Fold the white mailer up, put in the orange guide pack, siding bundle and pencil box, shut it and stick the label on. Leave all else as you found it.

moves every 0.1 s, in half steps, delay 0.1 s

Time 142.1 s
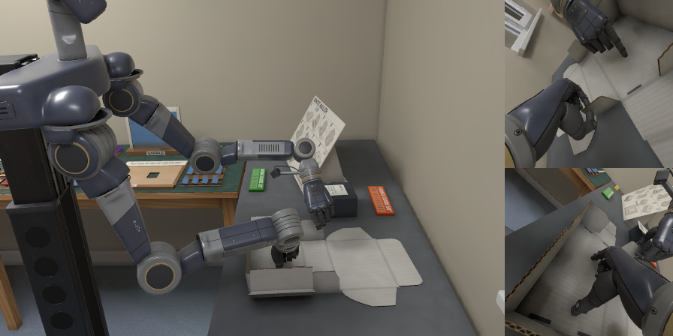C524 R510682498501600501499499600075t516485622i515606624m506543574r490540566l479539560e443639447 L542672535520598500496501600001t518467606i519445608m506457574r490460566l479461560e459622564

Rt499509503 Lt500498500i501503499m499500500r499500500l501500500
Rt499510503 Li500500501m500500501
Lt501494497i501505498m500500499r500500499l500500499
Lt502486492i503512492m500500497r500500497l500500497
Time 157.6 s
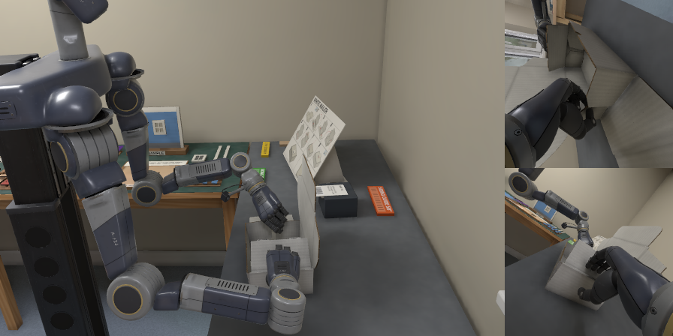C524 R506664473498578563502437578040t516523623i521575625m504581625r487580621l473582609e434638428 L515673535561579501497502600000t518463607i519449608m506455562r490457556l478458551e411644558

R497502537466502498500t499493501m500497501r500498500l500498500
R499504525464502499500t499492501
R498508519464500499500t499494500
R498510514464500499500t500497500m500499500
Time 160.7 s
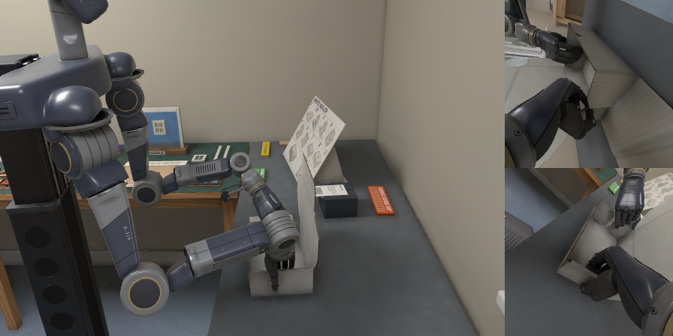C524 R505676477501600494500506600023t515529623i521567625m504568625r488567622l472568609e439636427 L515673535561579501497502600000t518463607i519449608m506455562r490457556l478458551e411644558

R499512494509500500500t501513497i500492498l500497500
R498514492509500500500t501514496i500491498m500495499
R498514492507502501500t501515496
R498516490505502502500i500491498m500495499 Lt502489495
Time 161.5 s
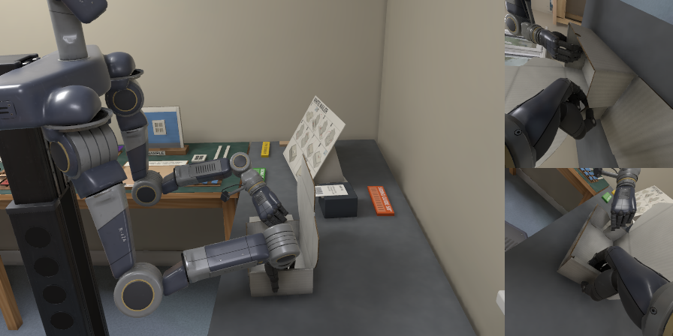C524 R505677477500600504499496600020t515532623i520567624m504568625r487568621l472565609e437637427 L515673535561579500497502600000t518463607i519449608m506455562r490457556l478458551e411644558

hold
Rt503520493i500487497r501497499l501499500
R499516494t503521493i500486497m501492498
Rt503522492i500486496
Rt503523491i499485496
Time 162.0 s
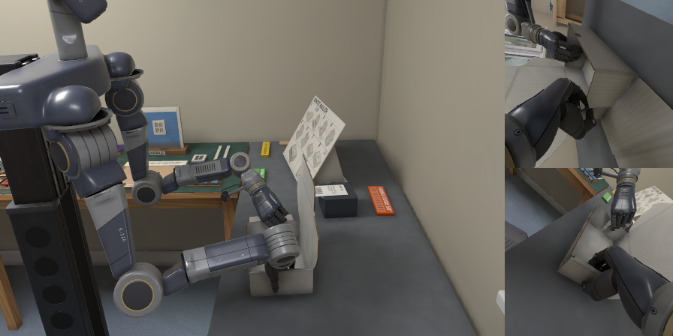C524 R506677477500600504499496600020t515533622i521567625m504568625r488568621l473565609e437637427 L515673535561579500497502600000t518463607i519449608m506455562r490457556l478458551e411644558

hold
Rt503525490i499484495m500491497
R499516494501502502500
R498514492505502502500t503527489i500483495m500490497l500498500
R498510492509502500500t504528488
R498508492512500501500t504528487i500482494r500496499
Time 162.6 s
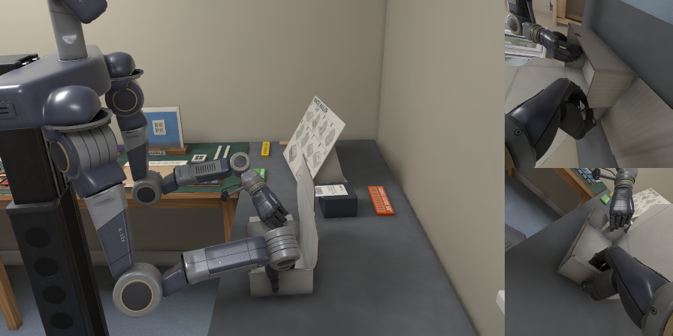C524 R506677476500600509500491600019t515534622i521567625m504568625r488568621l472566609e436637427 L515673535561579500497502600000t518463607i519449608m506455562r490457556l478458551e411644558

R498504492512500503500
R499502494512502501500t504529487i499480493m500488496r500495499
R497500495511502499500
R498500496509502500500t504529486i499479493l500496499
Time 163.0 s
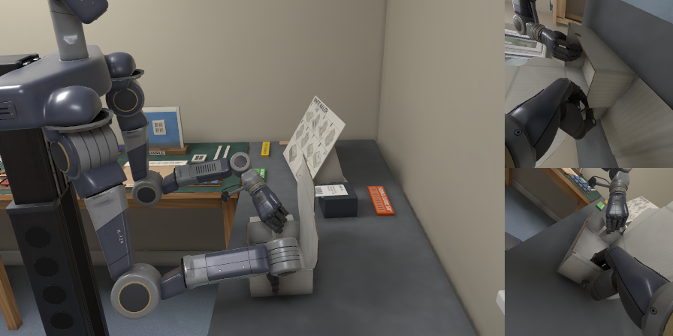C524 R505677475499599517499483599015t515536622i521565625m504566625r488567621l473566610e435638427 L515673535561579500497502600000t518463607i519449608m506455562r490457556l478458551e411644558

Rt504531484i499478492m501487495r500495499l500495499
hold
Rt504530485r500496499 Lt501489494i503512491
Ri499483493m500491497l501496499
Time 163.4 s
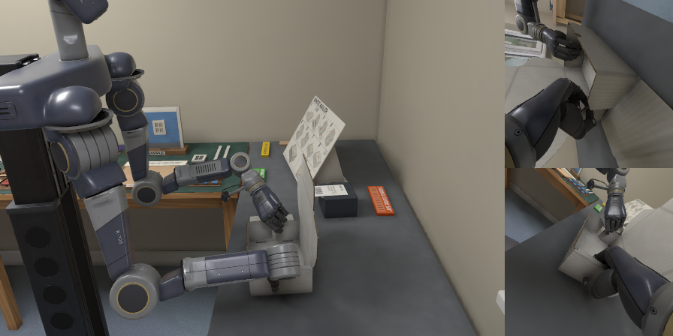C524 R505677475499598519500481598004t516542620i521559624m505561623r488563620l473564609e435638427 L515673535561579501497502600000t518463607i519449608m506455562r490457556l478458551e411644558

Rr500497500l501495499
Ri499482493
hold
Rr501496499
R498498501497502499500
R499498503493502499500
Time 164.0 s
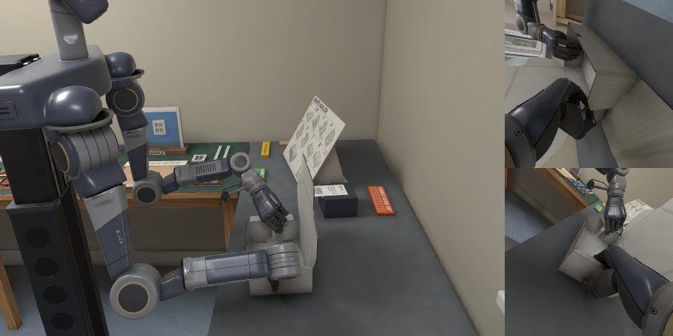C524 R505677475499598518500482598003t516541621i521559624m505560624r488561621l473563609e435638427 L515673535561579501496502600000t518463607i519449608m506455562r490457556l478458551e411644558

R499500503488502499500
R499500503487502500500
R499500503484500499500
R499500503484500499500
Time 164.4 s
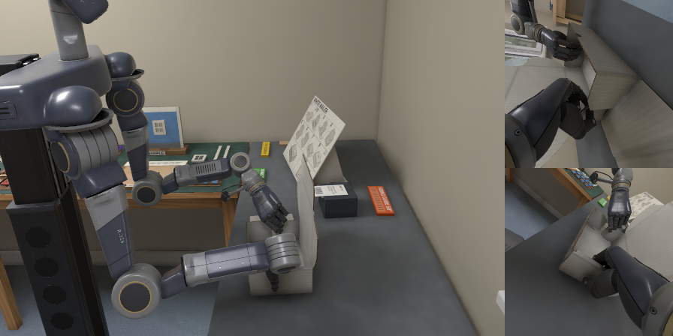C524 R506677476500600508499492600004t516541621i521559624m505560624r488561621l473562609e436637427 L515673535561579501497502600000t518463607i519449608m506455562r490457556l478458551e411644558

R499502503488502499500
R498502501491502500500
R498502501494500501500
Rt503530484i499481492m500490496r500496499
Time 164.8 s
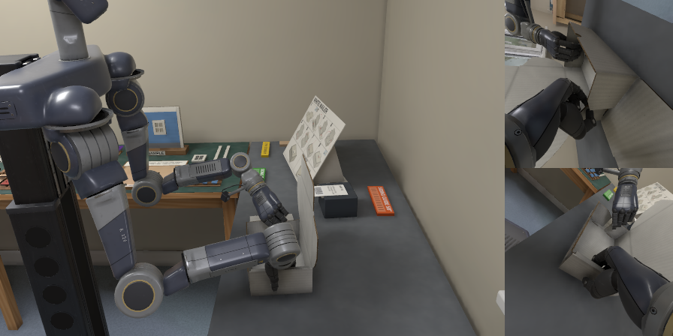C524 R506677476500600501500499600004t516540621i521559624m505560624r488561621l473561609e438637427 L515673535561579501497502600000t518463607i519449608m506455562r490457556l478458551e411644558

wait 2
Lt500493497i502509493
Lt500496498i502507495
hold
Rt501516493i498491496m500495498r500498499l500499500 Lt500498499i501504498
Rt500499500i500499500m500499500r500499500l499500500 Lt500499500i500500501
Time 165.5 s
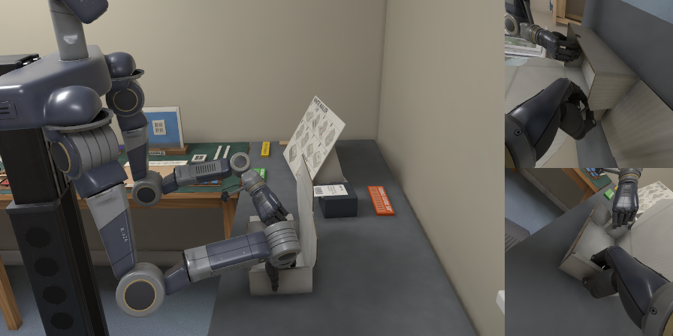C524 R506677476500600501500499600004t516540622i523558624m504559624r488560621l473560609e438637427 L515673535561579500497502600000t518464607i519450608m506455562r490457556l478458551e411644558

Rt500499500i500501500m500501500r500502500l500502500 L500498500t500501500i500498500
Rt500498500i501503500m500503500r500503500l500503500 Lt500503500i499497500
R497498499t500500499i500501500m500501500r500502500l500502500 L500496500t500501500i500499500
R497486499t500499500i500502500m500502500r500502500l500502500 L500492500t500501500i500499500
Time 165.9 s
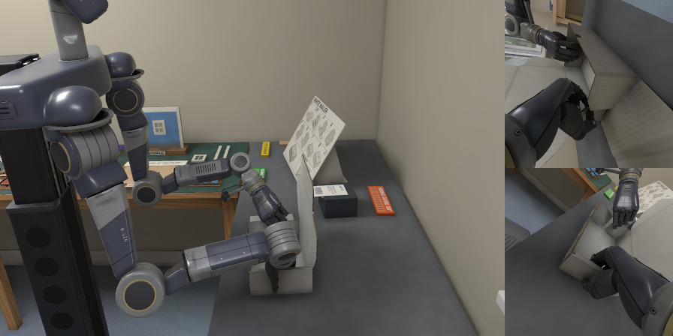C524 R506677476499600501500499600009t516537622i524561624m504562624r488562621l473563609e438637427 L515673535561579500497502600000t518466607i519447608m506455562r490457556l478458551e411644558

R498468501t500489501i500510500m500509500r500509500l500510500 L498478501t500508500i499488500m500500502r500501502l500500502
R498448501t499482502i499514501m500513501r500512501l500513501e513490485 L492458502501500502500t499515500i498480499m500502507r500502506l501502505
R498428505t499485502i498511501l500511500e523484483 L485450514498500514500t500506501i499492500m500502508r500501504l501504505
R500410513r500505500e534480484 L480454532494500534500t499507500i499492500m500501507r501503504l501502504
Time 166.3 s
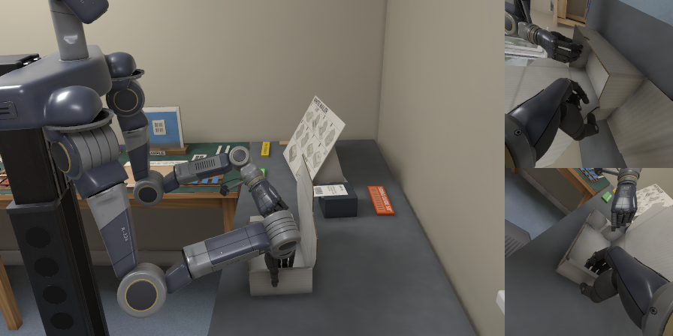C524 R506666476500600501500499600037t515522624i523574625m504573625r488574622l473575609e440635424 L513665536558582500497502600017t517477607i517432608m506457569r490459561l478460555e414644559

R505424542500498500500t500493501i499505500m500505500r500506500l500506500 L480464547490498549500t498509502i498490500m500499505r501502504l500500503
R511464583502496499500t500491500i499508500m500509500r500509500l499509500 L482476555489498556500t498507500l500500503
R511510588503496501500t500492500 L484486563490498558500r500500502e579472545
R504550556m500504500 L484496574490500558500t500500499m500500501r499499501
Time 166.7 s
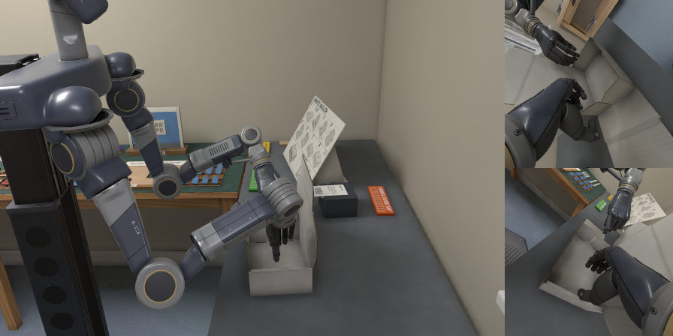C524 R508658490499600501498499600054t515513624i521581625m504582625r488582622l472585609e450631427 L508660547522597493493508599029t515484608i516422608m506456574r491461565l478461559e429640567

R500574524502500499500l500501500 L489518580488502545500r499499501
R498584505i500501500 L500546584491502522500r500499501
R497576499 L506568583492504506500
R497562499 L508576574493504499500
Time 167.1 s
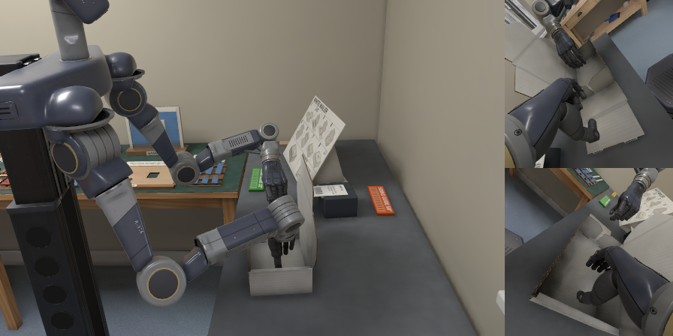C524 R508675493499600502498498600057t515511624i521583625m504583625r488583622l472586609e446635430 L507669565500599485493515599029t516484607i516422608m506456574r490460566l478461559e438634575

R497548499 L506570550495502498500
R499532498 L500558520
R497524499 L498542501
R496532497 L499528494
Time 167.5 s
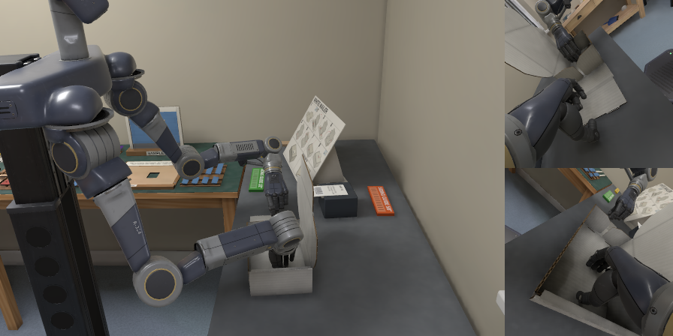C524 R508680493500600501498499600058t516510624i521583625m504583625r488583622l472586609e445635431 L507682572501598482494518598029t516484607i516422608m506456574r490460566l478461559e440632578

R496536495 L502514495
R496536495t499502501
hold
Lt500501500
Rt499503502 L502502499
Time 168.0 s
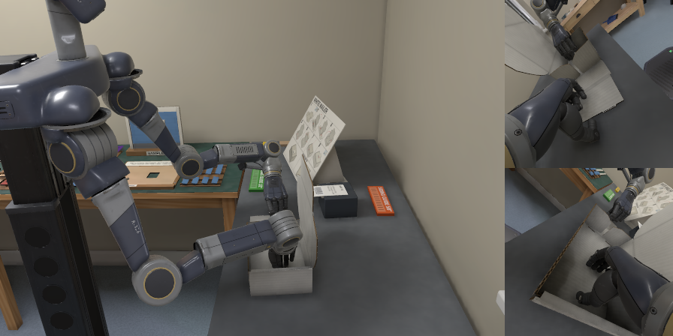C524 R508680494501600501498499600058t516509624i521583625m504583625r488583622l472586609e445635431 L507684571501598483494517598029t516483607i516422608m506456574r490460566l478461559e441632578

L502502495
L502502490
R496538495t498503501m500501501 L502502486
R496538495505498502500t499502500i500499500m500500501 L503500483
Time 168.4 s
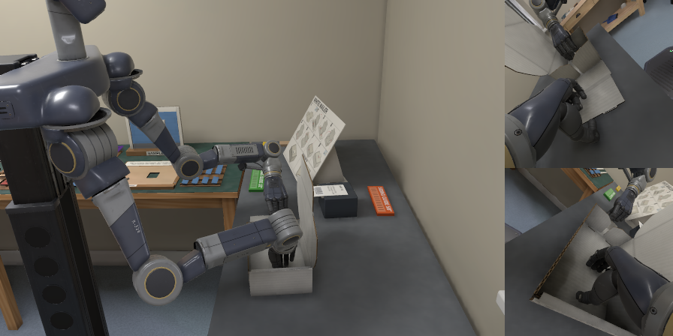C524 R508680494501600500498500600058t516510625i521583625m504583625r488583622l472586609e446635431 L508684571502599483494517598030t516484607i516422608m506456574r490460566l478461559e441632578

Rt499507499i500496500m500498500 L503500483
Rt500514499i500492500m500497500 L503500488
Rt500517499m500496500
Rt500514499i499494500m500498500 L502502490t500497499
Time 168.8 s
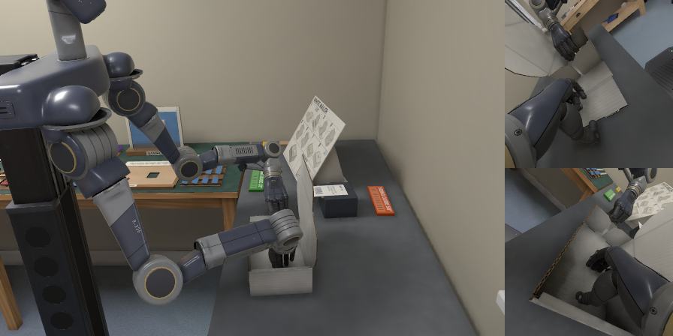C524 R508680494501600501498499600057t516509624i521582625m504580625r488583622l472586609e446635431 L508684569502599483494517598032t516486608i516422608m506456574r490460566l478461559e440633577

Rt499511500i499496500
Rt499508500i499497500m500502500
Rt499507500 Lt499496498
Rt499505500i500498500
Ri500499500 Lt498495498
Rt499504500m500502500 L499498489
Rt499504501 L500490487
